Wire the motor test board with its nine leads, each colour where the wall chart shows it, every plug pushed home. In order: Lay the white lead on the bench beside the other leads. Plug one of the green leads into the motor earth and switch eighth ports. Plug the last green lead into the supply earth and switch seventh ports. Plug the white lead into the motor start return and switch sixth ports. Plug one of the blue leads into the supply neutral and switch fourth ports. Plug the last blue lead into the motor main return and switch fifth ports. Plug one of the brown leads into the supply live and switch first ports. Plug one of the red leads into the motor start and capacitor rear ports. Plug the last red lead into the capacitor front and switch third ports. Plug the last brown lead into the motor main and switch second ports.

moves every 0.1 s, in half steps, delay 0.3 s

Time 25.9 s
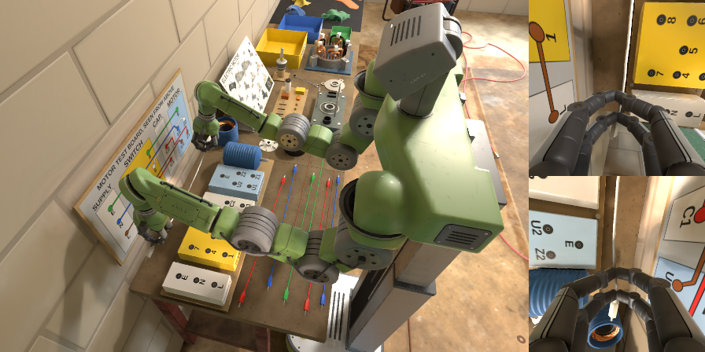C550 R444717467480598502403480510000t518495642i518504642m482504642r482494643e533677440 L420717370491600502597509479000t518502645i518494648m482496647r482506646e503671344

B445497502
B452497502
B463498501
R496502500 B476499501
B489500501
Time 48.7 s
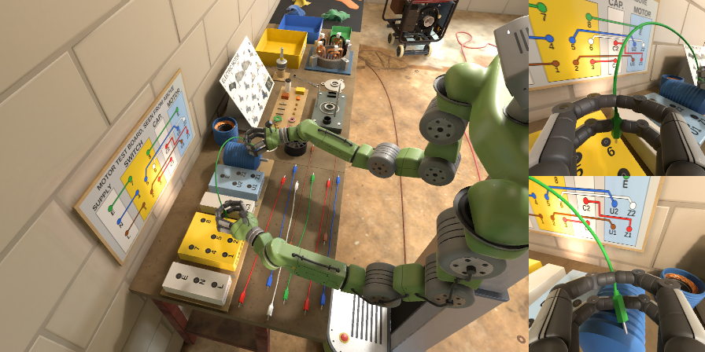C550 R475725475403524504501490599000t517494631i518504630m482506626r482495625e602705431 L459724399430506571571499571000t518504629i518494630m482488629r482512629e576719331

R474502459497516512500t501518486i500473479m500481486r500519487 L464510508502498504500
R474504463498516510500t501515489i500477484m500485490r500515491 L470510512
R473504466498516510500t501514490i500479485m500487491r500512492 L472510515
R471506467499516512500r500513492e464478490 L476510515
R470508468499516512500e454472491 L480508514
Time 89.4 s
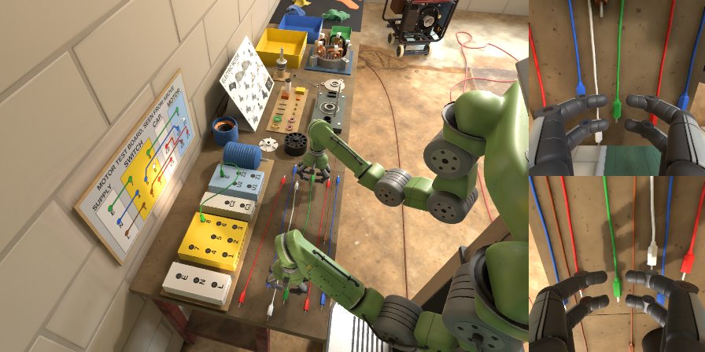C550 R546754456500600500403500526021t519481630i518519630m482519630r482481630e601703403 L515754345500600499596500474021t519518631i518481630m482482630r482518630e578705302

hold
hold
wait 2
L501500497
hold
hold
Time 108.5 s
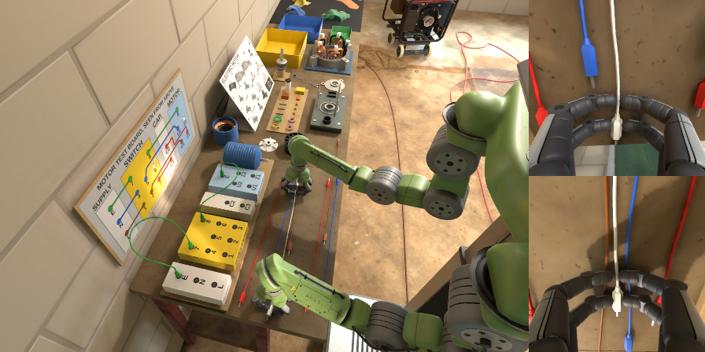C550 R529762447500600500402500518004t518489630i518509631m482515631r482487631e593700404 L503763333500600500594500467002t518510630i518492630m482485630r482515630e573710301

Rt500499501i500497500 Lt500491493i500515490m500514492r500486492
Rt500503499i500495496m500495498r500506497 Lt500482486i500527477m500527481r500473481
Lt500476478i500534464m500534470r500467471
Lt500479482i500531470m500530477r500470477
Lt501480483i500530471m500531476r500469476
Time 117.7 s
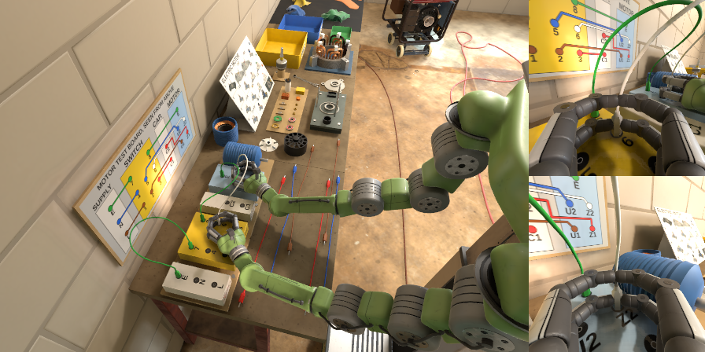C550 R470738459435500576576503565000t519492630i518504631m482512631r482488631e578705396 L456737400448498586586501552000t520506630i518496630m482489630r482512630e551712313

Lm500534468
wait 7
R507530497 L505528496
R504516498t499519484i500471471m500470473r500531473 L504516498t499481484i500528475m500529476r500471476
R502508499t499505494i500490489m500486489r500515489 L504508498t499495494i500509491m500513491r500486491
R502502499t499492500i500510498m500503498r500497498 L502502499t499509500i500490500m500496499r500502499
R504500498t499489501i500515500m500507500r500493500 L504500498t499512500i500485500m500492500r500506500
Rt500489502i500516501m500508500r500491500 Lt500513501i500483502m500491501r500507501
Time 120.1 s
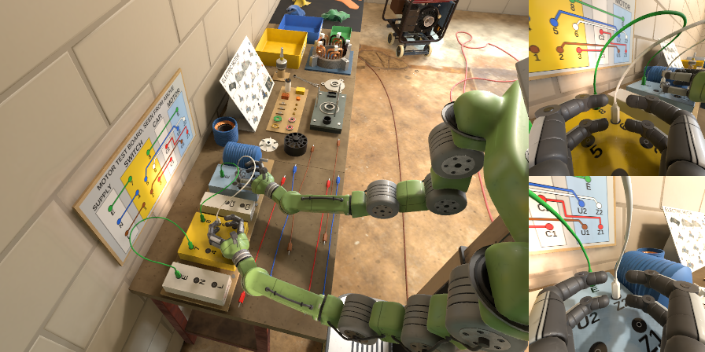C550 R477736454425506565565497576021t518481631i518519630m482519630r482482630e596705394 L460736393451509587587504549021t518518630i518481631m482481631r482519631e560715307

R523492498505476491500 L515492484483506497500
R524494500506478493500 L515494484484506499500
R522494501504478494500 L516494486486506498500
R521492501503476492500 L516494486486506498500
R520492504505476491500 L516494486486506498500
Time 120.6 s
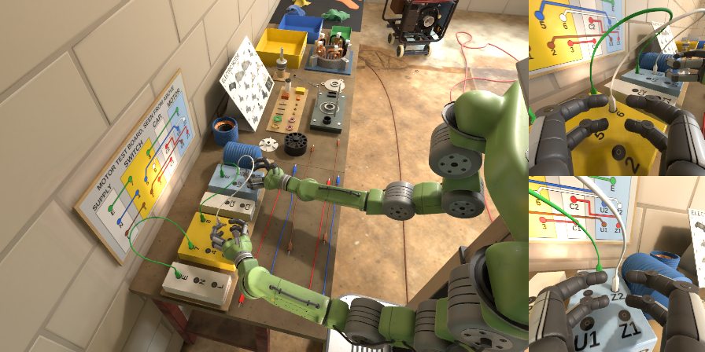C550 R483733452412511546545488589021t518481631i518519630m482519630r482482630e607708392 L465734388457524587590509542021t518518630i518481631m482482631r482518631e563713304

R521494503507476492500 L515494484486506498500
R522494505507476492500 L516496486484508499500
R522494505507476490500 L517496485484508499500
R523496507508476489500 L519496484483506497500
R523494507508476489500 L518494483483506497500
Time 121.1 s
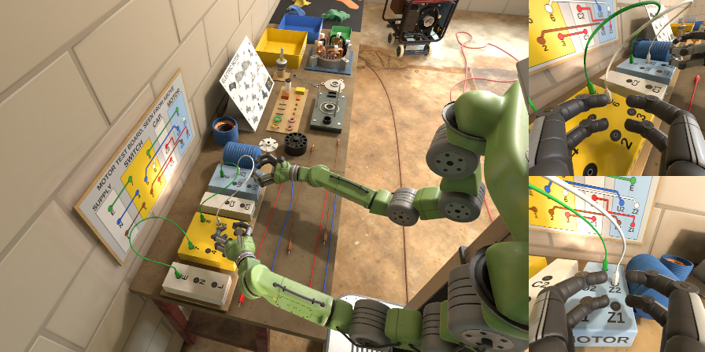C550 R488732453405516526523481595021t518481631i518519630m482519630r482482630e611714392 L469733385463536585593513535021t518518630i518481631m482482631r482518631e564711303

R524496509510474489500 L519494484483508497500
R524496509510474489500 L519494484481508498500
R525498511512472488500 L520496482481508498500
R526498512514472487500 L523498483480508496500
R530500512515472484500 L525498482479510497500
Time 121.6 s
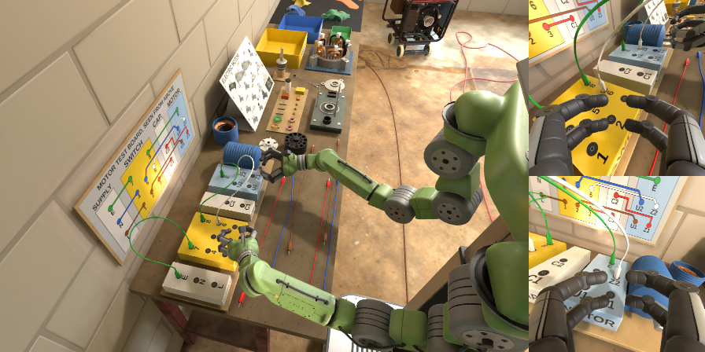C550 R494731454403525506498472596021t518481631i518519630m482518630r482482630e609713397 L473733380469550581595516526021t518518630i518481631m482482631r482518631e565708302

R531500514517470483500 L526498479477510498500
R532502516520468482500 L529502478474510497500
R534504517525468477500 L533504476473512495500
R536506516529470473500 L534506473471514496500
R538508520530470470500 L536508472469514495500
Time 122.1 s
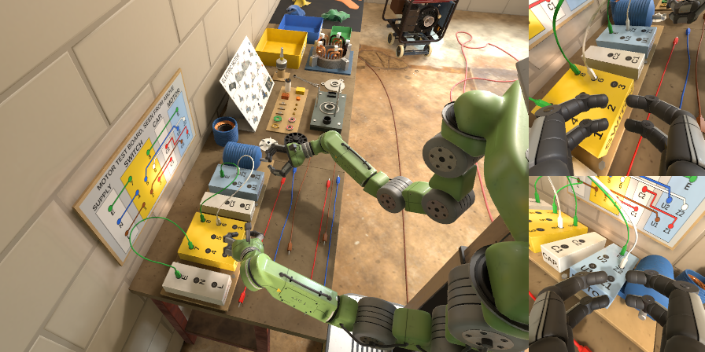C550 R502732458409538484469461587021t518481631i518519630m482518630r482482630e604709406 L480733375477567571597518515021t518518630i518481631m482482631r482518631e565705303

R540514519532472465500 L537512472467512496500
R541518521535476462500 L537518472467514496500
R538520520534482460500 L536522472466514494500
R535522519531484457500 L536526472466514494500
R534528517529486453500 L534530473467514496500
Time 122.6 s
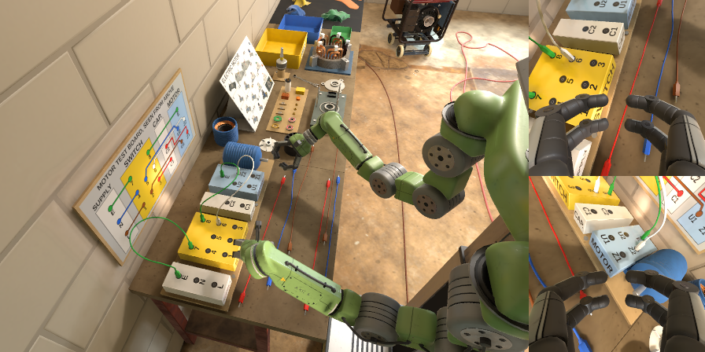C550 R513736463430567477436454561021t518481631i518519630m482518630r482482630e599704415 L489737367487585551599516499021t518518630i518481631m482482631r482518631e566702304

R532532516528486452500 L531534477467514496500
R531536514524484451500 L527536478466514494500
R527540511520484453500 L525540482467512496500
R522540505517482457500 L520540486470512496500
R516534501513482465500 L515534491476510496500
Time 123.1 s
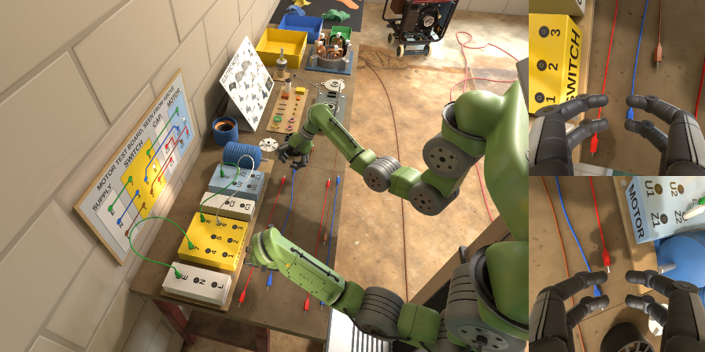C550 R523745469467594491412473539021t518481631i518519630m482518630r482482630e592699417 L498745360496597523598509481021t518518630i518481631m482482631r482518631e566700308

R511522499507488477500 L510522493483506497500
R505512497505492487500 L506512495491504500500
hold
R502498495 L504500498500500500500
hold
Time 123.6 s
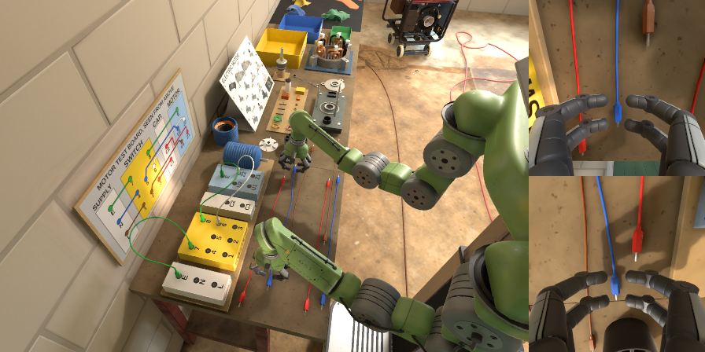C550 R528754471499600499403499524021t518481631i518519630m482518630r482482630e585698418 L502754356500600501596500472021t518518630i518481631m482482631r482518631e565700312

R501498497
hold
R500502496501500502500 L499502498
R500504491500500504500 L500508500500498500500
R502514490501500506500 L502518499500494500500
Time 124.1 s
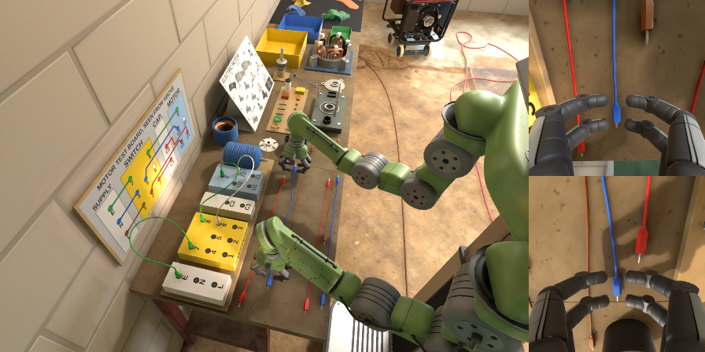C550 R529755471500600500403500522021t518481631i518519630m482518630r482482630e585698418 L503755356500600500596500471021t518518630i518481631m482482631r482518631e565700312

R502524490502500508500 L502524499500492500500
R501528493502500508500 L501528497500494500500
R503528496503500505500 L499526498503496501500
R502520499502500504500 L501520497
R501512497 L502510499500498500500
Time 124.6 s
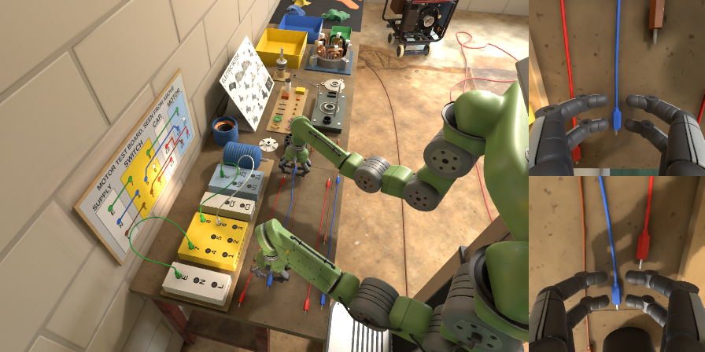C550 R528761469494600501403494522021t518481631i518519630m482518630r482482630e588702416 L502761357500600500597500476021t518518630i518481631m482482631r482518631e565701312

L502506499
hold
Rr500499501
Rt500501501i500498500m500498500r500501501 Lt500498500i500503500m500502500r500498500
Rt500504501i500495500m500495500r500504501 Lt500496500i500505500m500505500r500495500
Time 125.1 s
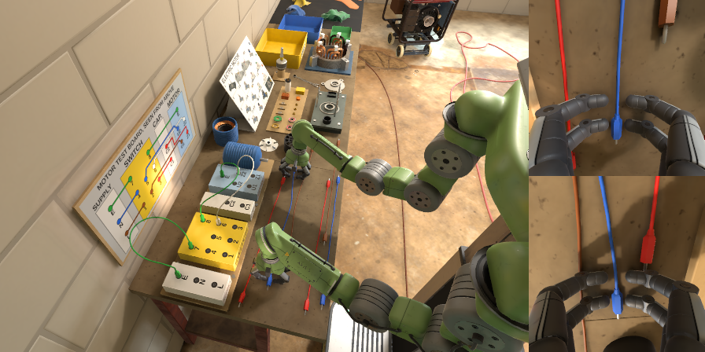C550 R528762469493600502403493522021t518482630i518519630m482518630r482482630e589703415 L502763357500600500597500477021t518518630i518482630m482482630r482518630e565702312

hold
Rt500503501i500495500m500495500r500504501 Lt500497500i500504500m500504500r500496500
Rt500503501i500495500m500495500r500504501 Lt500497501i500504501m500501501r500499501
Ri500495500m500501500r500499501 Li500504501m500499501r500501501
Rt500503500i500495500 Lt500497500i500505500
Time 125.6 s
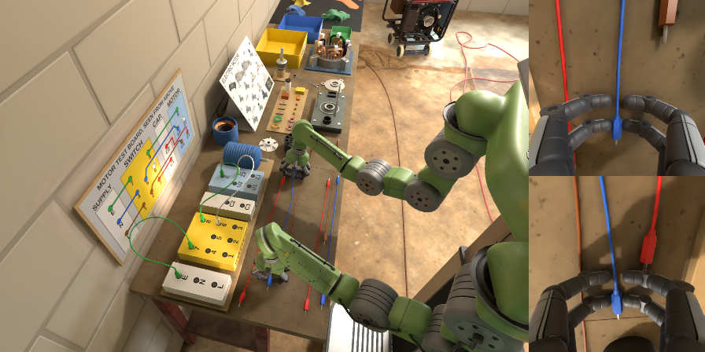C550 R528762469493600502403493522011t518486630i518513630m482514631r482486630e588703415 L502763357500600500597500477011t518514630i518487630m482486630r482514630e565702312

Rt500503500i500495500 Lt500496500i500505500m500499500r500501500
Rt500503501i500495500 Lt500496500i500505500
Rt500503501i500495500 Lt500496500i500505500
Rt500504500i500495500 L503504496i500505500
Ri500494500 Lt500496500i500505500
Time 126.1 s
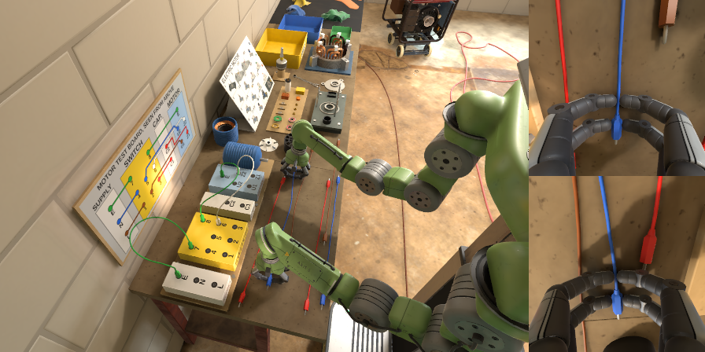C550 R528762469493600502403493522001t518490630i518507631m482515631r482486630e588703415 L502763357500600500597500477001t518510630i518492630m482485630r482515630e565702312

Rt500504497i500491494m500492496r500508497 Lt500496497i500508495m500508497r500492497
Rt500514489i500477481m500477485r500522485 Lt500486489i500522483m500522486r500478486
Rt500523481i500468467m500468473r500532473 Lt500478480i500532468m500532473r500468473
Rt500523481i500468467m500468473r500532473 Lt500477480i500533467m500533472r500468472
Rt500520484i500470472m500471478r500530478 Lt500479482i500531470m500530476r500470476
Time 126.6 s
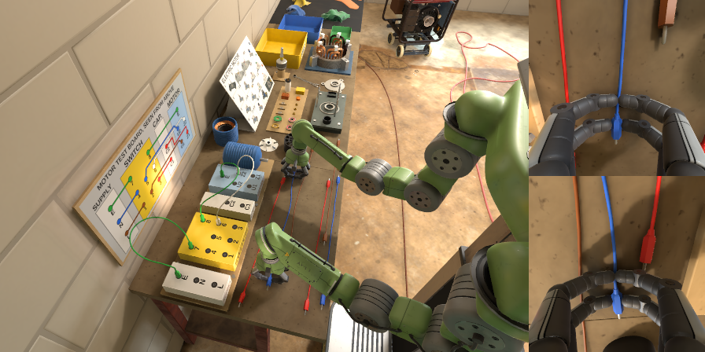C550 R528762469493600501403493522000t518491630i518505630m482512629r482488629e588703415 L502763357500600500597500477000t519508630i518494630m482488629r482512629e565702312

Rt501520484i500470472m500470477r500530477 Lm500531476r500469476
Ri500470471r500531476 Lt499480483i500531471m500531475r500468475
Rt501521482i500469469m500469475r500531475 Lt499480483i500530471m500532474r500468474
Rt500522481i500469468r500532474 Lt499479482i500531470m500532473r500467473
Rt499522481i500468468m500468474r500532473 Li500531469
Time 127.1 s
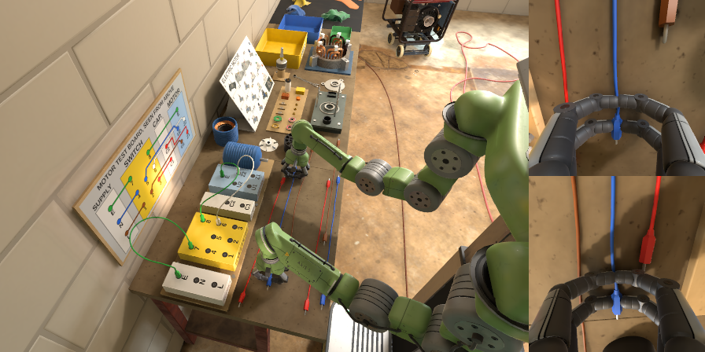C550 R528762469493600502403493522000t519493630i518503630m482512628r482488628e589704415 L502763357500600500597500477000t519505628i518497628m482489628r482512628e565702312

Rm500468473
Rt499523480i500468467m500467473r500533472
hold
Rt501523481
R503496496 L502500499
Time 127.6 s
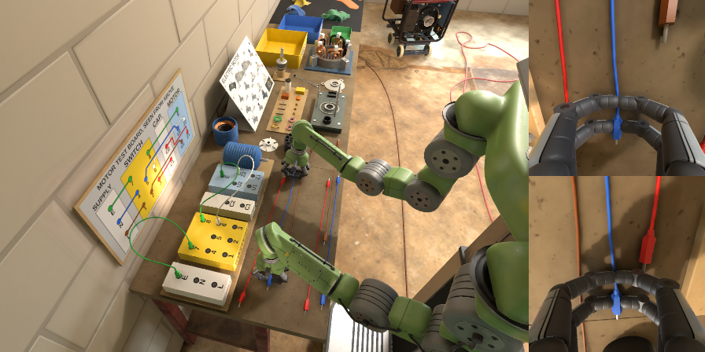C550 R528762469493600502403493522000t517493629i518503629m482512628r482488628e589704415 L502763357500600500597500477000t518506628i518496629m482489628r482512628e565702312

R500486496 L502494499
R493468494496502502500t501523480i500468466m500468472 L497482499504500500500
R487450491494504505500t500523479i500467465m500467471r500534470 L495470498509498500500m500532472r500467472
R482446491485508509500 L495468498520492500500
R481452493473514513500 L494472496530486499500
R480456494463522515500 L491472495540480495500
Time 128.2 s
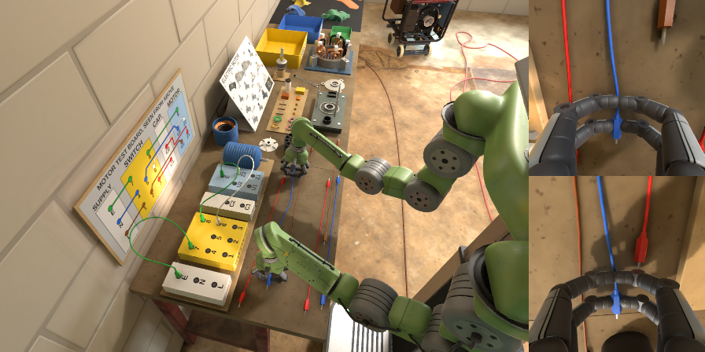C550 R526756469491600499403492524000t519493630i518503630m482511629r482488629e588701416 L501759357500600503597500478000t518506628i518496629m482488629r482512628e565701311

R477458493457526516500 L487472495547476491500
R466454489455530517500 L481468493551474492500
R452446483455532517500 L476462491549472492500
R442444476456532518500i500467466 L473460489548470493500
R437446470457534518500 L470458488548468493500
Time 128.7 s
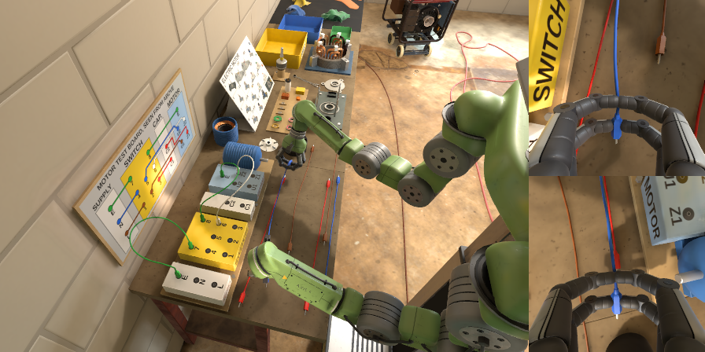C550 R517743465472590467414492550000t518493630i518503630m482511629r482488629e585690426 L497750358501590545600499500000t518506628i518496629m482488629r482512628e568702302

R438454463459534521500e494488507 L468460484547468498500e519522475
R439462455463536526500e511524482 L466462485546468505500e512516488
R443472445467534529500e511528482 L466466485544468510500e532526483
R446476437471532531500 L466466483544470515500
R450482431474528534500 L465470481539474517500
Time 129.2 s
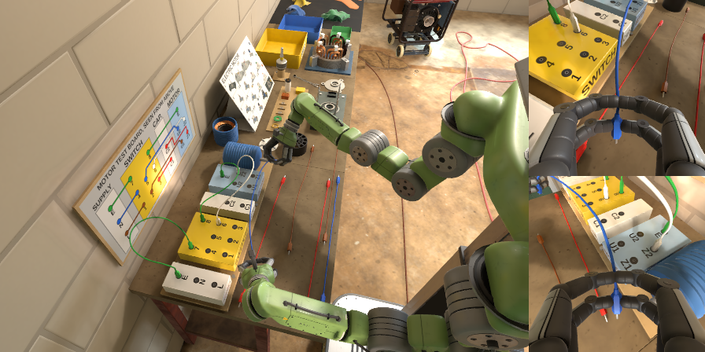C550 R501730457446568451433500574000t518493630i518503630m482511629r482488629e584686428 L488739356487565574596491525000t518506629i518496629m482488629r482512628e573705295

R454486424478524534500 L462472480535478519500
R458492418483520534500 L457474478532482521500
R460498415485518534500 L450474477530486521500
R462500414487514533500 L442476474528488522500
R465502410488512532500 L435476469526488523500
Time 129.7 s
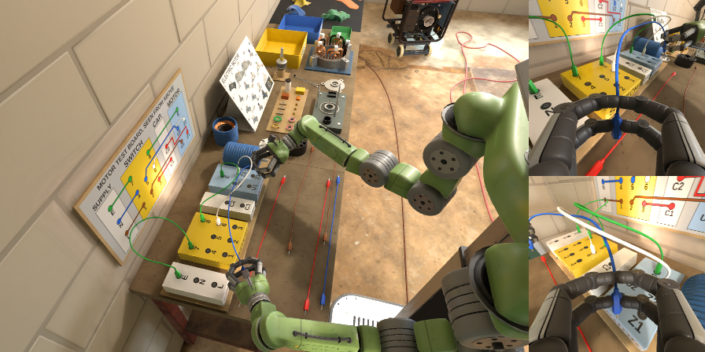C550 R484724436417533456454502589000t518493630i518503630m482511629r482488629e592697413 L475729351459529587589493544000t518506629i518496629m482488629r482512628e578712292

R466504408490512531500 L425486462521490521500
R466504403491510528500 L416498457517492517500
R462506399492506521500 L417512477511494510500t501478481
R459508393495504513500 L421524506507496506500
R454508391499502507500 L442526527
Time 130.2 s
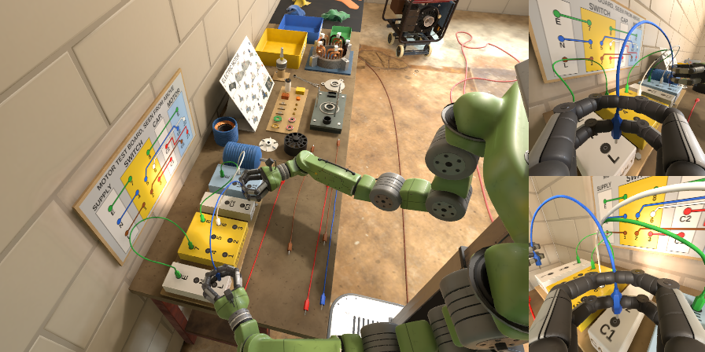C550 R474724415407507463463500593000t518493630i518503630m482511629r482488629e598707399 L456725343450504586586499550000t518506629i518496629m482488629r482512628e565714291

R449510391 L467518533498500501500i500532468
R445512391 L487510528t499478481
R440514395 L496504515
R441514415
R447514439 Lt500478480m500533472
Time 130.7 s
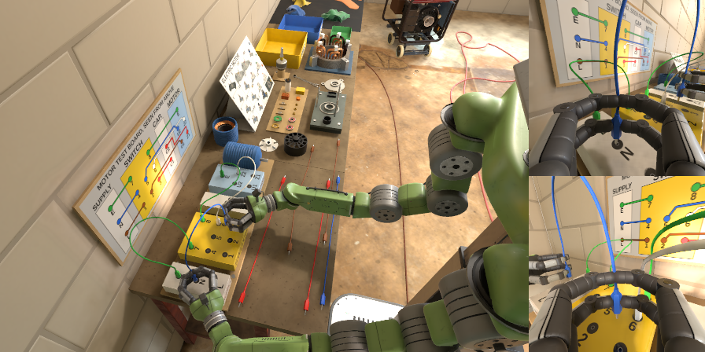C550 R460727386406500465465500594000t518493630i518503630m482511629r482488629e593710392 L442730347449500586586500551000t519506629i518496629m482488629r482512628e549710292

R463510464
R482502486
Lt500477480i500533467m500533471
R503498501 Lr500466471
hold
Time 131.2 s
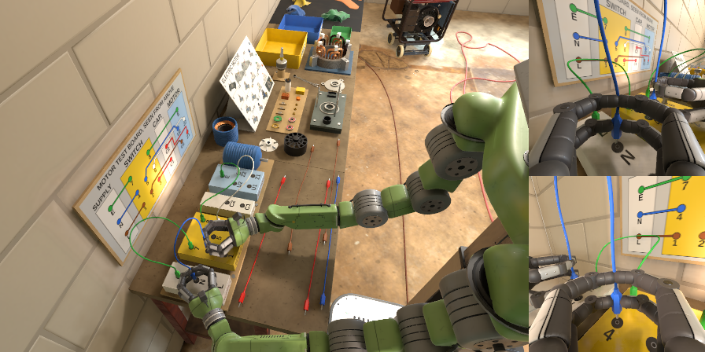C550 R447730371406500465465500594000t518493630i518503629m482511629r482488629e581711389 L442731348448500586586500552000t519506629i518496629m482489629r482512629e549710292

L503498501
hold
hold
hold
R505496502 L504498503
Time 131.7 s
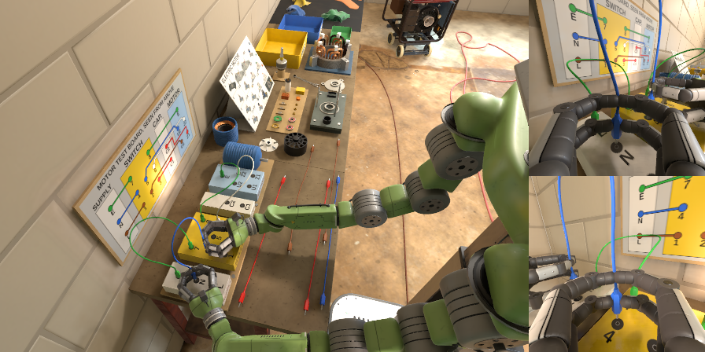C550 R447730371407500464464500593000t518493630i518503629m482511629r482488629e581711389 L442731348448500586586500552000t519506630i518496629m482489629r482512629e549710292

hold
hold
R503498501
hold
hold
R503500501
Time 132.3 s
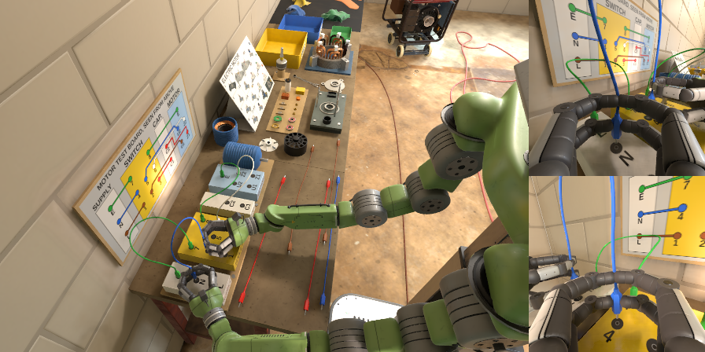C550 R447730371407500464464500593000t518493630i518503629m482511629r482488629e581711389 L442731348448500586586500552000t519506630i518496629m482489629r482512629e549710293

R503502501 L504498498
R503506501 L504502498
R503510501 L504508498
R503512501 L502512499
R503512501 L503512501
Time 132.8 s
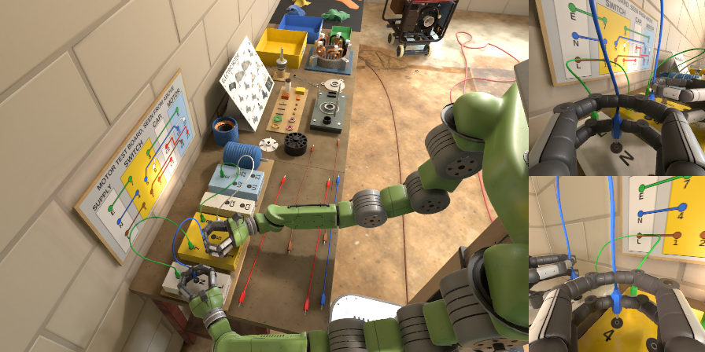C550 R447731371407500464464500593000t518493630i518503629m482511629r482488629e581711389 L442731348448500586586500552000t519506630i518496629m482489629r482512629e549710292

R502514499 L503510501
R503514501 L503514501499500498500
R503510501 L502510499r500466470
R501508502 L502510499
hold
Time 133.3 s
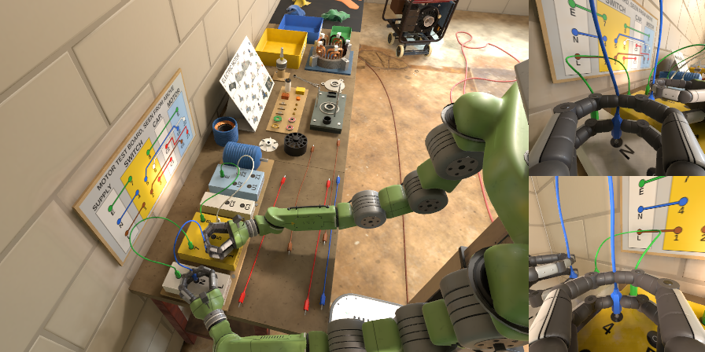C550 R448734371407500464464500593000t518493630i518503629m482511629r482487629e580712389 L442734348448500586586500552000t519506630i518496629m482489629r482512629e548710293

hold
R503506501 L504512500
R503508501 L504514500
R503514501 L504516498
R505520502 L505520497
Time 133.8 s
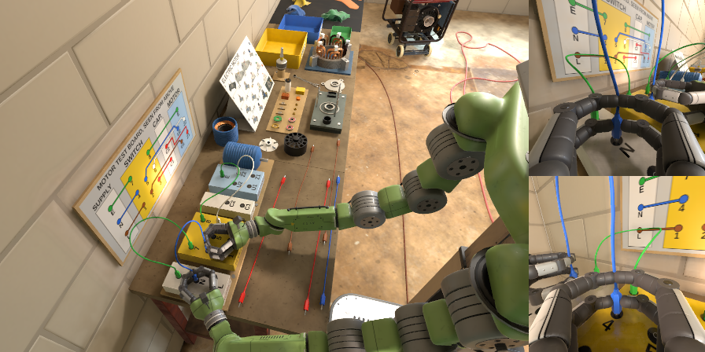C550 R448735371407500464464500593000t518493630i518503629m482511629r482487629e580713389 L442735348448500586586499552000t519506630i518496629m482489629r482512629e548710293

R507526501 L508528498m500533470
R505530502 L508536498
R507534501 L508542498e496496500
R508540503 L508540498
R507542501m500467470r500534469 L510542498m500534469r500466469
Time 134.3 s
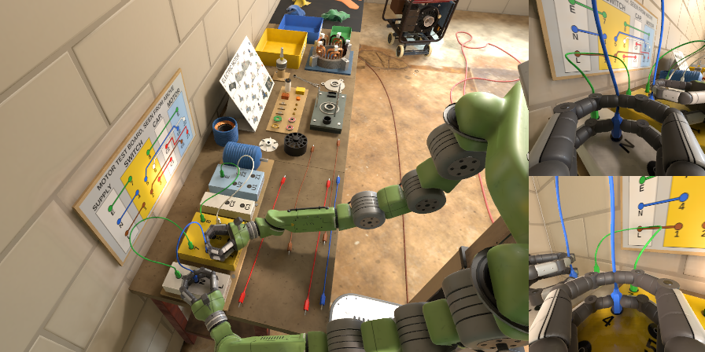C550 R448737371407498464464499593000t518493630i518503629m482511629r482488630e579713390 L443737348448499586586500552000t519506630i518496629m482488630r482512630e546710293

R507544501 L510544498
Lm500534468
R507544501 L508544498t499477479
hold
Lr500466468
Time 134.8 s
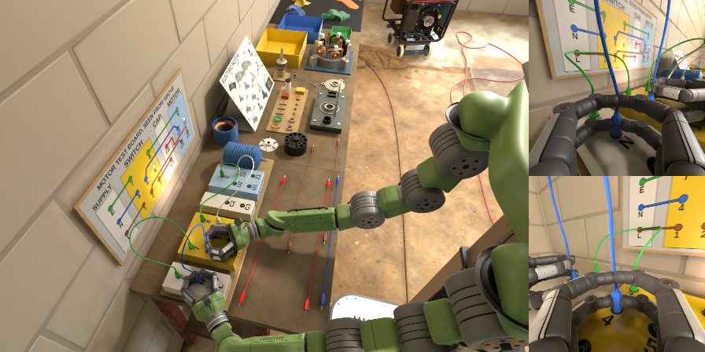C550 R448737371407498464464499593000t518493630i518503629m482511630r482488630e578713390 L443737348448498586586501552000t519506630i518496629m482488630r482511630e545709293

Rm500467469 Lt501476479
hold
hold
hold
Li500533466
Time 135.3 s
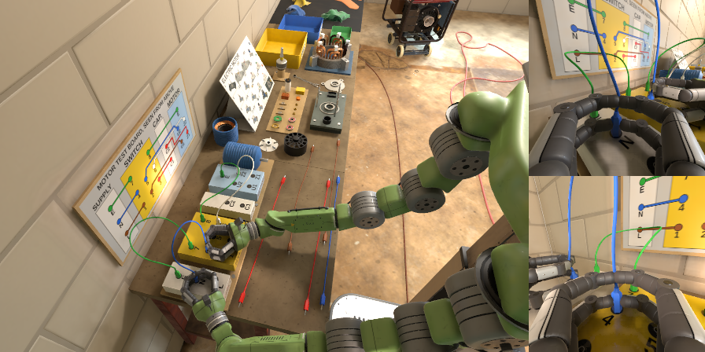C550 R448737371407498464464499593000t518493630i518503629m482511630r482488630e578713390 L443737348448498586586501552000t518506630i518496629m482488631r482511630e545709293

hold
hold
hold
R505530502t501521482i500470471m500469473r500531472 L506530499t500479481i500530471m500532471r500469472
R504516503t501509492i500485487m500482487r500519487 L504516500t500490491i500516487m500520486r500481486
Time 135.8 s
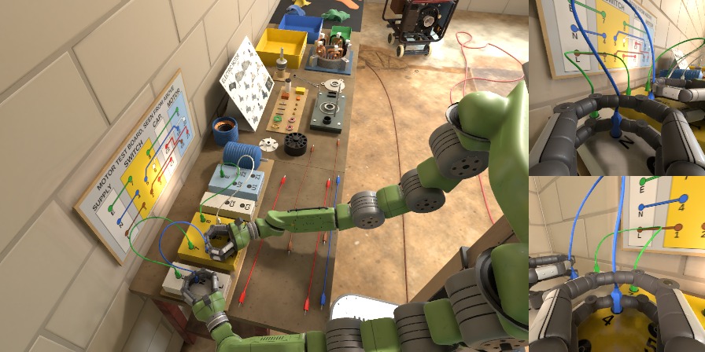C550 R448737371407498464464499593000t518493630i518503629m482511630r482488630e578713390 L443737348448498586586501552000t519506630i518496630m482488631r482511630e545709293

R503508501t501495499i500507499m500500498r500501498 L502508499t500506498i500494498m500501497r500500497
R503500501t500489501i500515501m500507501r500494501 L502502499t500512501i500485501m500494500r500507500
R503498501t500489501i500515501m500509501r500493501 L504500500t500512501i500483502m500492500r500508500
R505492502t500493501r500493502 L504494500i500489502m500492501
R515490504t500498500i500504500m500503501r500497500 L510494493t500502500i500496501m500497501r500503501
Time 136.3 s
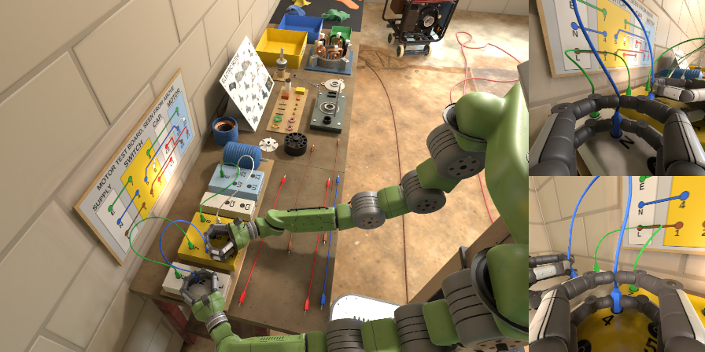C550 R448738371407501464464500593006t519488630i518509629m482513629r482487629e580713389 L442738348448501586586499552006t518513629i518491629m482487629r482513629e547710292

R529490511 L516492486t500499500i500501500
R545492521500498500500t500501500i500499500m500499500r500501500 L523490478i500501500m500501500r500499500
R556488531502496499500 L529490473496502497500
R562488537507490497500 L536490472490504493500
R562488539510484493500 L539488475485506492500
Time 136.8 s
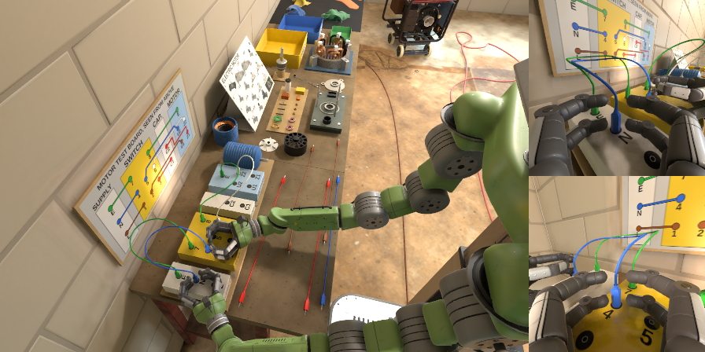C550 R453736374407501464464500593022t518481631i518519630m482519631r482481631e586714390 L445736345448501586586499552022t518519630i518481631m482481631r482519631e551711291

R558490539513480490500 L539490480481506487500
R552490540516480488500 L538490487478508486500
R549492539518478487500 L537492489478510486500
R548494537518478487500 L537494494478512486500
R549496539518478487500 L540494495475512485500
